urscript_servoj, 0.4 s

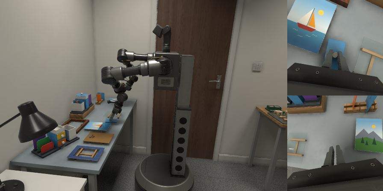R joints 99 -13 139 131 73 -50 -46, 470 -277 885, 55 15 -82, 26 -97 0, 8. L joints 82 8 -127 108 -65 -45 20, 477 126 786, 45 6 -89, 14 -99 0, 16. Torso joints 764. Base. Camera 91 1504 1397, 8 -96 -28, -100 -9 3
servoj([1.7192, -0.2325, 2.4260, 2.2834, 1.2699, -0.8649, -0.8048]) # right
rq_move(236) # right
servoj([1.4296, 0.1338, -2.2113, 1.8868, -1.1388, -0.7796, 0.3543]) # left
rq_move(217) # left
set_torso([0.764])
set_base([0.000, 0.000, 0.0000])

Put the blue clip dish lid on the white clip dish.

servoj([1.7191, -0.2313, 2.4263, 2.2836, 1.2707, -0.8649, -0.8067]) # right
rq_move(234) # right
servoj([1.5720, 0.3803, -2.1870, 1.9882, -1.0063, -0.7089, 0.0203]) # left
rq_move(255) # left
set_base([0.000, 0.000, -0.0001])
